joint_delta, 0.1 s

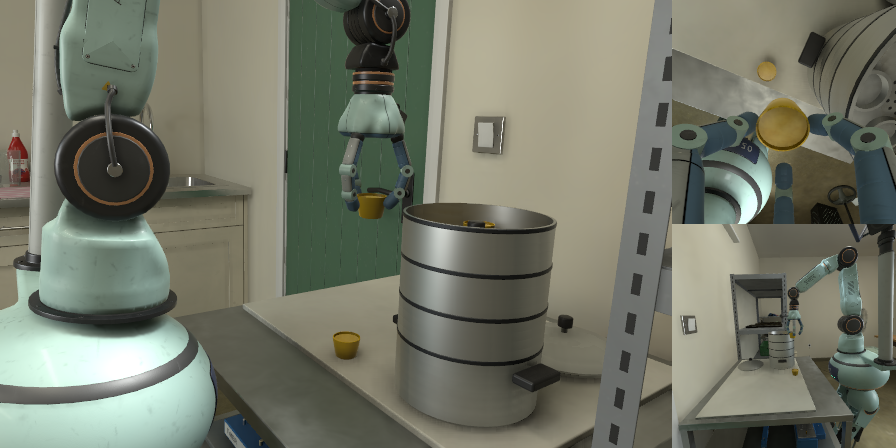R joints 8 -5 125 1 54 86, 329 -45 284, 0 0 -100, -8 -100 -1, 54, tips 0 -33 146, 25 17 148, -36 21 147. Torso joints 306. Base. Camera -121 -662 394, 53 83 -19, 85 -53 3

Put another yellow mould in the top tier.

R558496445502564503485t500502499i497497499m500500500 B500500500
